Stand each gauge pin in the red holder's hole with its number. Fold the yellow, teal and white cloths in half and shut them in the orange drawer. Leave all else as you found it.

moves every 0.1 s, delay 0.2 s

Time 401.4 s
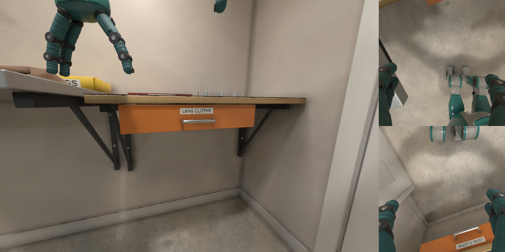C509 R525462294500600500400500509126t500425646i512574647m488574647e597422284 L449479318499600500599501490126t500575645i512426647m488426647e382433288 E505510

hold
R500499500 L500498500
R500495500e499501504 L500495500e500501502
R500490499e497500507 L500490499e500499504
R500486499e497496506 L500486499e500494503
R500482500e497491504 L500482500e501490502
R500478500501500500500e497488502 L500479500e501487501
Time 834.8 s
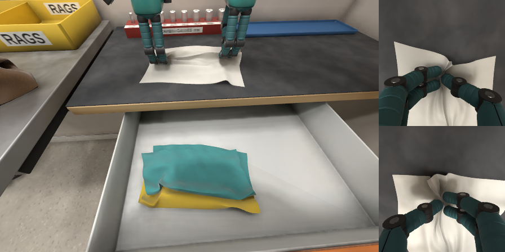C556 R520541337499600505508505400002t500491642i512510644m488510644e582476293 L479543331499600506495494600001t500509641i512491644m488490644e420478284 E496556

R503494495506500500500t500482503i500517502m500517502 L499497500506499501500t500518503i500482502m500483502
R503494495506500501500t500484502 L499497500506500500500
R502494496506500501500i500509500 L498498499506500500500
R502494496506500500500t500496500m500504500 L498498499506499500500
R503495495506500500500 L499498499506499501500
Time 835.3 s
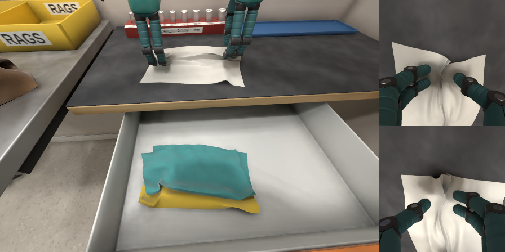C556 R521537336499598518507518402035t500473646i512525647m488526647e588475291 L478541331499598518494482598036t500527646i512474646m488474647e416477283 E496556

R503498493506500500500 L499498500507500501500
R503500492506500501500 L499498500507500500500
R502501492506500501500 L499499500506499500500
R502501491507500500500 L499500500506499501500
R502502492507500500500 L499500499506500501500
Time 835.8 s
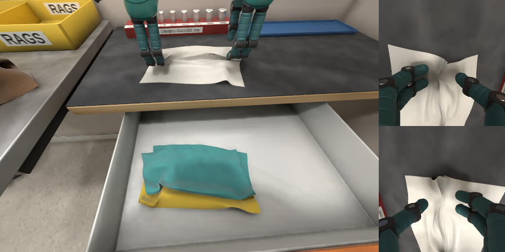C556 R523536333498596529507529405040t500471646i512528647m488528647e594474289 L478539331498595530493470595039t500529646i512472647m488472647e412477282 E496556

R502503492506500500500 L499501499506500501500
R502504493506500500500 L499502499506500501500
R502506494506500501500 L499503500506500500500
R501508495505500501500 L499502500506500500500
R500508497504500500500 L499502499505500500500
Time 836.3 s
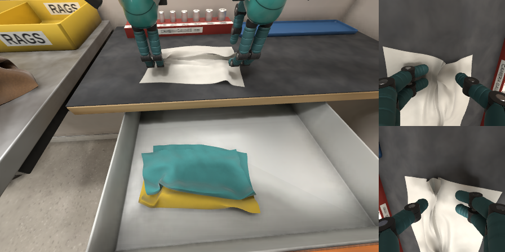C556 R524537329497592540507540409040t500471646i512528647m488528647e598476287 L477539331497592540493460591039t500529646i512472647m488472647e410477281 E496556

R499506498503500500500 L500501499503500500500
R500504499502500500500 L500501500
R500502499 L500500500501500501500
hold
L500500500500500500500
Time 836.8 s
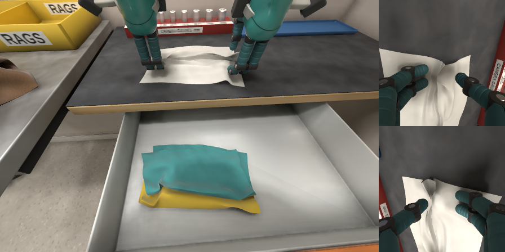C556 R524540327497588547506547412040t500471646i512528647m488528647e599478285 L477540331497588547493453588040t500529646i512472647m488472647e409479280 E496556

hold
hold
R500501500 L500501500
R500502500 L500502500
R500502500 L501503500
R500502500
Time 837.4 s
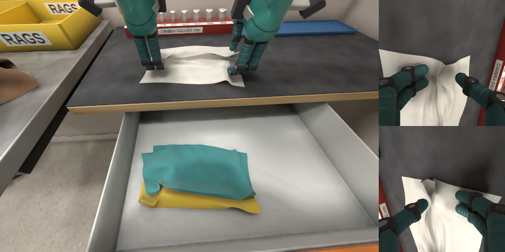C556 R524540327497588547507547412040t500471646i512528647m488528647e599479285 L477540331496588547493453588040t500529646i512472647m488472647e409479280 E496556

L500501500
hold
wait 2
L500501500
R501500501
L500501500
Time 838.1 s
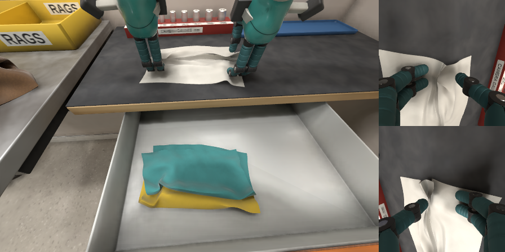C556 R524541327497588547507547412040t500471646i512528647m488528647e599479285 L477541331496588547493453588040t500529646i512472647m488472647e409479280 E496556

R500501500 L500501501
L500502501
hold
L500501500
R500500501 L500502501
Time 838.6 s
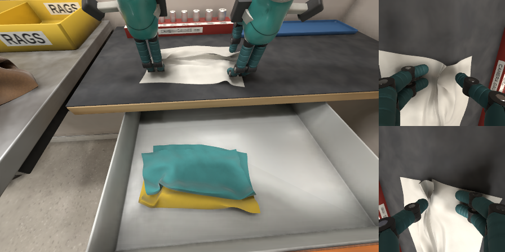C556 R524541327497588547507547412040t500471646i512528647m488528647e599479285 L477542332496588547493453588039t500529646i512472647m488472647e409480280 E496556

R500501500 L500502500
R500501498 L500502497
R501501496 L500502494
R502501494 L500503491
R502502492 L500503489i500497501
R502502492 L500504487m500496500
R502503492 L501505486i500495502
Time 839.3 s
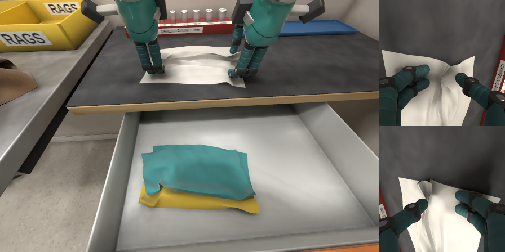C556 R524541326497588547506547412040t500471646i512527646m488527647e600479285 L477542330497588547493453588037t500529646i512475646m488475646e409480279 E496556

R502503491i500503501m500503501 L501506486i500493502m500493501
R503503490m500505501 L500506485i500490502m500492502
R503503490i500506501m500506501 L500506484i500487502m500490502
R503504490m500508501 L500507484i500485503m500488503
R503504490i500508502m500509502 L500507484i500483503m500486503
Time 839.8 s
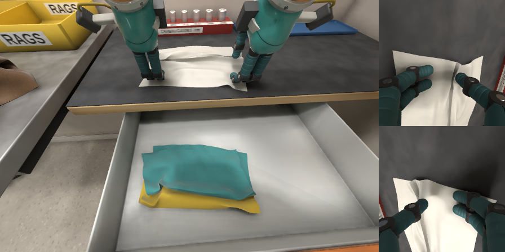C556 R525542322496588547506547412036t500471646i512524646m488523646e601480283 L478543323497588548493452588033t500529646i512480645m488478645e408482278 E496556

R503504490i500510502m500511502 L500508483i500481503m500484503
R503505489i500511503 L500509482i500479503m500482504
R503505489i500512503m500513503 L500509482i500477504m500480504
R503505489i500514503m500514503 L500509483i500475504m500478504
R503505491i500516503m500516503 L500510486i500473504m500476504
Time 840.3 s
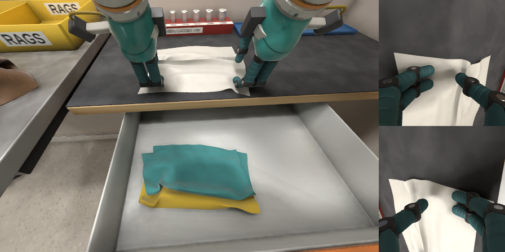C556 R526543318496588547506548412035t500471646i512522645m488522645e603481282 L478544317497588548493452587031t500529646i512481644m488480644e407483277 E496556

R503506493i500517503m500517503 L499510488i500471504m500474504
R502506494i500518503m500518503 L499509489i500469504m500472504
Ri500520503m500519503 Li500467503m500471504
Ri500521503m500521503 Li500465503m500469504
Ri500522503m500522503 Li500464503m500468504
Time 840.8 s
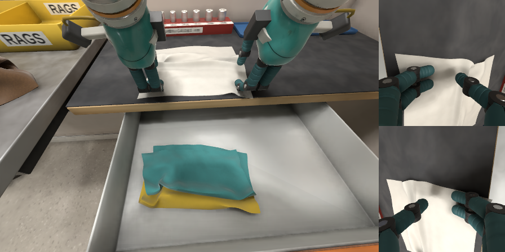C556 R527543315496588548506548412034t500471646i512522645m488522645e604481282 L478543314497588548493452587031t500529646i512481644m488480645e406484277 E496556

Ri500523503m500523503 Li500463503m500467503
R502505495i500524503m500524503 Li500463502m500466502
Ri500525503m500524504 L499510491i500462502m500465502
R502505495i500525503m500524503 L499509491i500461502m500464502
R502505495m500524503 L499508492i500461501m500464501
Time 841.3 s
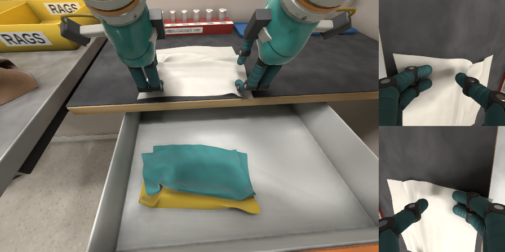C556 R527542315496588548506548412036t500471646i512524646m488524645e604481282 L478543314497587549493451587034t500529646i512478645m488478646e406484277 E496556

R502505495i500524502m500524502 Li500461501
Li500462500
Lm500468501
Lm500469500
Li500464499
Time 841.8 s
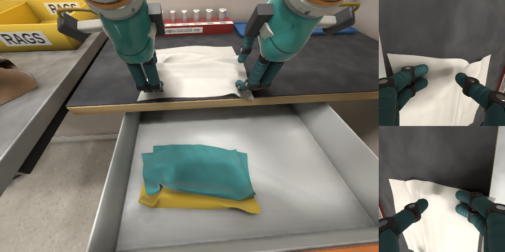C556 R527541316496588548506548412041t500471646i512529647m488529647e604480282 L478542314497587549493451587040t500529646i512472647m488471646e406483277 E496556

Lm500470500
Li500465499
Lm500471501
Ri500520502m500520502 Lm500472501
Li500466499
Ri500519501 Lm500473501
Rm500519501 L499512491
R502506494i500518501m500518501 L499510491i500467500m500474501
R502505494 L499509491i500468500
R502504495i500517501m500517501 L499508492m500476501
R502503496i500515501 L499508492i500471500
R502502497i500513501m500514501 L499507493i500473500m500479501
